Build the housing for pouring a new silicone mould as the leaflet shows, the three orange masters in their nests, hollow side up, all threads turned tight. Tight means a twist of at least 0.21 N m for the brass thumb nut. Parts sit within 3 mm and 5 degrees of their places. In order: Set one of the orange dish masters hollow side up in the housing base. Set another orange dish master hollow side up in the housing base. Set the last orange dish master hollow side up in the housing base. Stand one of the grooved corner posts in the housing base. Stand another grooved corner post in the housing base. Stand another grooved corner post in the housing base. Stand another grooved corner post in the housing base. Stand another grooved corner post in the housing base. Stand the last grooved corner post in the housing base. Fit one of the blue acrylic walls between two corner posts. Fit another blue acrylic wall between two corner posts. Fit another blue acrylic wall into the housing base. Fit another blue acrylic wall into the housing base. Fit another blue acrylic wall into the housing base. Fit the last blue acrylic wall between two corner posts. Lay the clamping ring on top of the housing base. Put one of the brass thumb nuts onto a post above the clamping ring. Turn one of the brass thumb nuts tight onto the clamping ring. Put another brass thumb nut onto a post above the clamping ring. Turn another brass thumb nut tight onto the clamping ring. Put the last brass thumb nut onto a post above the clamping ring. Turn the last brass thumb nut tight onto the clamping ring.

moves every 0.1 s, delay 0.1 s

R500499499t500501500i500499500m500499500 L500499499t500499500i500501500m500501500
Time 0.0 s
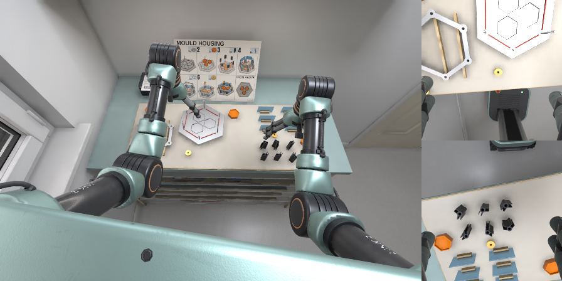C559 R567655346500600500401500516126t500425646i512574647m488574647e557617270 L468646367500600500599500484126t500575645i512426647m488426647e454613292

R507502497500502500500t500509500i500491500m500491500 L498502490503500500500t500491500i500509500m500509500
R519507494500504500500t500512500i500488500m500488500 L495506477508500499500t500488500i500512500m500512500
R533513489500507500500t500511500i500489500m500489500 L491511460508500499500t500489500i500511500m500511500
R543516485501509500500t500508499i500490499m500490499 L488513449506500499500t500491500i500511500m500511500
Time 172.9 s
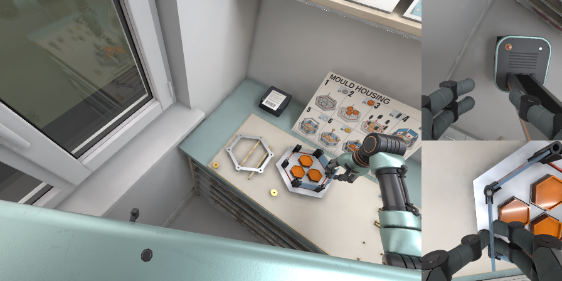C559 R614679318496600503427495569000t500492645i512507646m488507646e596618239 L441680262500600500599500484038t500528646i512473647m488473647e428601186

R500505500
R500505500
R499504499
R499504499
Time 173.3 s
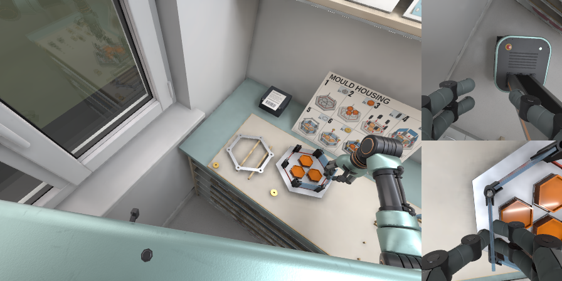C559 R614681318497600503427495569000t500492645i512507646m488507646e595619239 L441680262500600500599500484038t500528646i512473647m488473647e428601186

R499505499
R499505500
R499504500
R499504500
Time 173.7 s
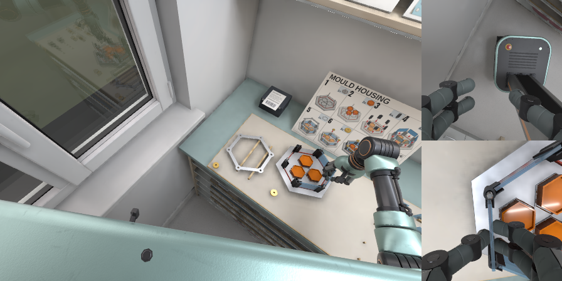C559 R613684318496600503427495569000t500492645i512507646m488507646e595619240 L441680262500600500599500484038t500528646i512473647m488473647e428601186

R500505499
R500505499
R500505499
R499504500
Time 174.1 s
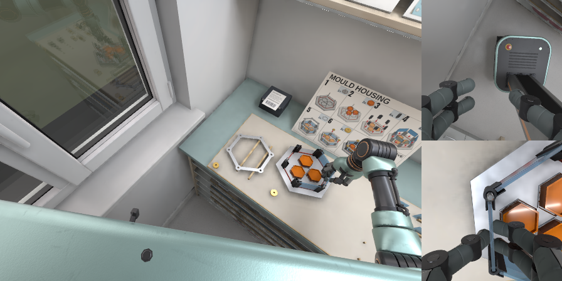C559 R614687318496600503427495569000t500492645i512507646m488507646e594619240 L441680262500600500599500484038t500528646i512473647m488473647e428601186

R499504500
R499503499
R499502499
R499501499
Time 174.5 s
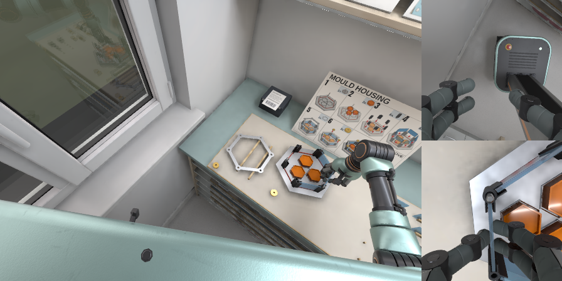C559 R614688318497600503427495569000t500492645i512507646m488507646e593620240 L441680262500600500599500484038t500528646i512473647m488473647e428601186

R499501499
hold
R500501499
R500499500
hold
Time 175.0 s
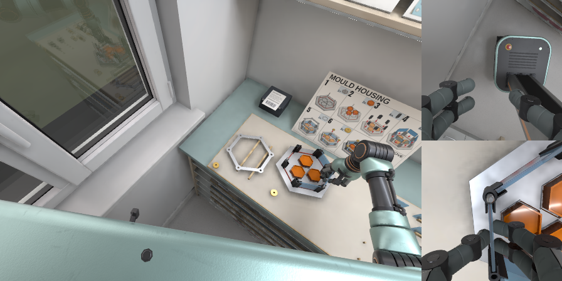C559 R614688318497600503427495569000t500492645i512507646m488507646e593620241 L441680262500600500599500484038t500528646i512473647m488473647e428601186

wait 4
Rt500507497i500494498m500494498
R499499499t500501500i500499500m500499500
Rt500499500i500501500m500501500
Rt500498500i500503500m500503500
Rt500497499i500504499m500504499
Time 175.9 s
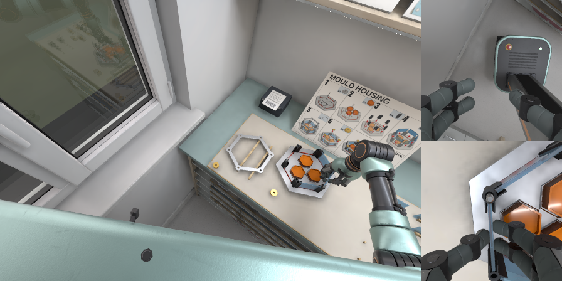C559 R614688318497600503427495569002t500490645i512509646m488509647e593620241 L441680262500600500599500484038t500528646i512473647m488473647e428601186

Rt500493500i500507500m500507500
hold
Ri500505501m500505501
hold
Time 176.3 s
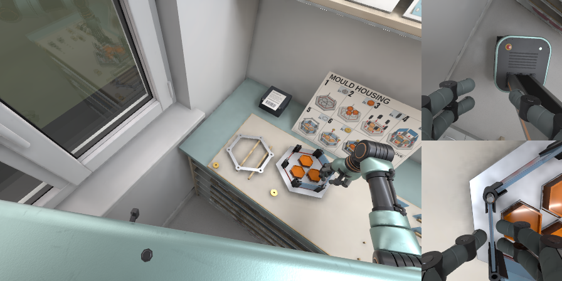C559 R614688318497600503427495569014t500484645i512515646m488515646e593620241 L441680262500600500599500484038t500528646i512473647m488473647e428601186

Rt500499500
Rm500501500
hold
R499493500499500499500
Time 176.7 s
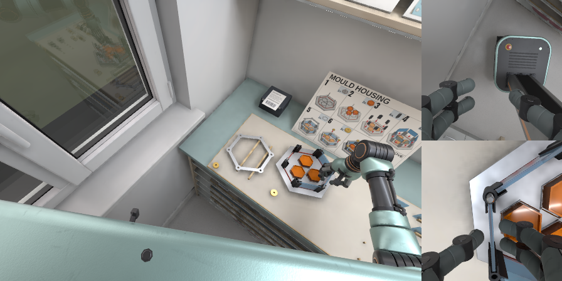C559 R614688318497600503427495569017t500482645i512516647m488517647e593620241 L441680262500600500599500484038t500528646i512473647m488473647e428601186

R499481500
R499470500498500498500
R500464499498500497500
R500467499498500498500
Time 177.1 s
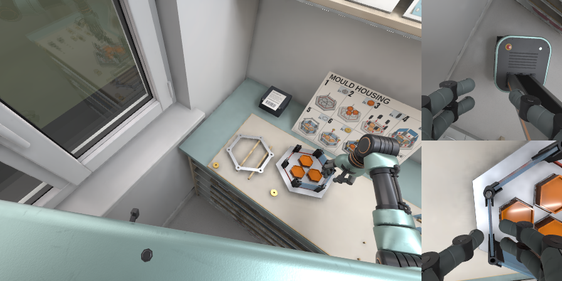C559 R614678318500600501427499569017t500482645i512516647m488517647e595619240 L441680262500600500599500484038t500528646i512473647m488473647e428601186

R499482499
hold
hold
hold
hold
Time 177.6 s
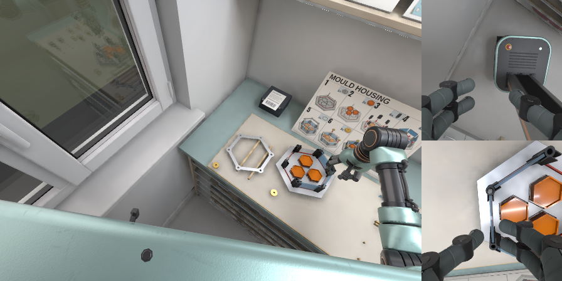C559 R613673318500600500427500569017t500482645i512516647m488517647e596618241 L441680262500600500599500484038t500528646i512473647m488473647e428601186

hold
B497493504
B493479510
R501499498 B487464517
B484454522
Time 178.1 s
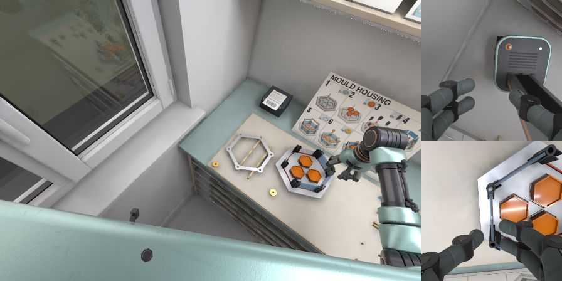C559 R615673317501600499427501569017t500482645i512516647m488517647e599618239 L443680261501600500599499484038t500528646i512473647m488473647e431601184

B481448525
B482450524
B485458520
R495498503 B490470515
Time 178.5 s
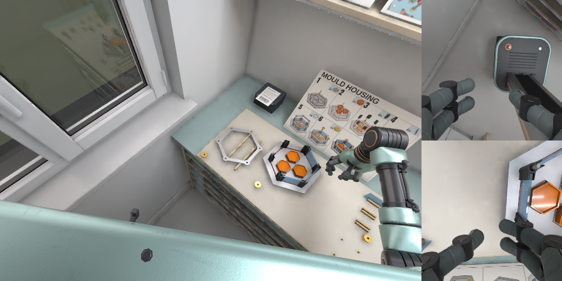C559 R612674319499600500427499569017t500482645i512516647m488517647e593618243 L440679263499600501599501484038t500528646i512473647m488473647e425601188

B495486508
hold
hold
hold
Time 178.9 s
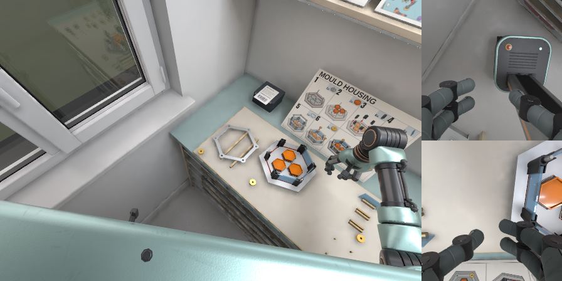C559 R612673318500600500427500569017t500482645i512516647m488517647e595618241 L440680262500600500599500484038t500528646i512473647m488473647e426601186

hold
hold
hold
hold
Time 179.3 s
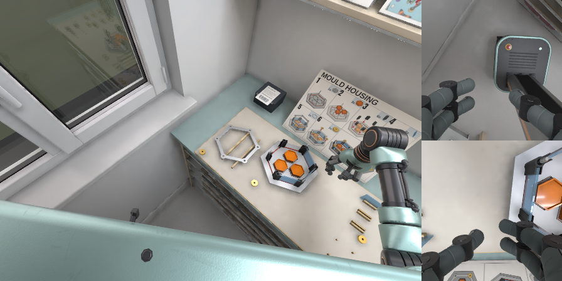C559 R613673318500600500427500569017t500482645i512516647m488517647e596618241 L441680262500600500599500484038t500528646i512473647m488473647e427601186

hold
hold
R506501496500509500500t500499500i500501500m500501500
R516504491500518500500
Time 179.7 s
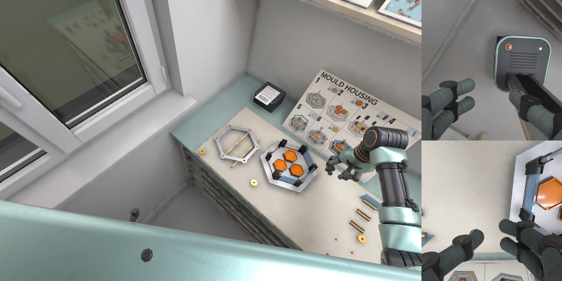C559 R615673318500600500431500572017t500482645i512516647m488517647e598618240 L441680262500600500599500484038t500528646i512473647m488473647e429601186

R526507486500527500500
R531509483500534500500
R533509482500537500500
R533509482500538500500
